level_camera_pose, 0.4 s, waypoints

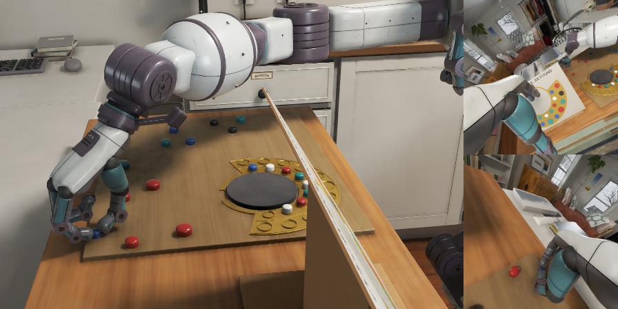R -222 465 714, 0 100 -1, -79 -1 -61, 1, tips 24 41 134, 27 71 137, 9 55 93. L 283 158 525, 0 100 0, 99 0 13, 119, tips 21 14 152, 30 -130 154, 6 -130 154. Base. Camera 479, -1 43 90, 100 2 0
R444616429500600499421499439001t500500500i500500500m500500500 L571539381500600500599500513119t500500500i500500500m500500500 B500500500

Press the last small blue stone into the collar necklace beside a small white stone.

R446613429500600499421499438000t500505497i501495496m500500494
